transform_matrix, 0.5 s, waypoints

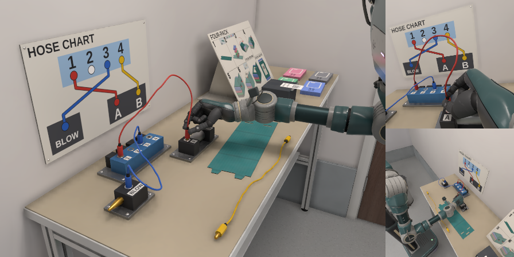R 490 -211 82, 57 63 -53, 82 -40 41, 0, tips 16 36 124, 16 56 125, 7 44 65, -10 41 57, -21 40 52. Base. Camera 232 612 488, 26 -87 -43, -96 -29 0
matrix: -0.049 0.822 0.567 0.490 0.665 -0.397 0.633 -0.211 0.746 0.408 -0.527 0.082; gripper: 0.000; thumb: 0.016 0.036 0.124; index: 0.016 0.056 0.125; middle: 0.007 0.044 0.065; ring: -0.010 0.041 0.057; little: -0.021 0.040 0.052
base: 0.000 0.000 0.000

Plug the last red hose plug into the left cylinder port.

matrix: -0.045 0.825 0.564 0.489 0.666 -0.396 0.632 -0.207 0.744 0.404 -0.532 0.072; thumb: 0.018 0.064 0.111; index: 0.022 0.027 0.110; middle: 0.007 0.044 0.063; ring: -0.011 0.043 0.055; little: -0.022 0.042 0.051
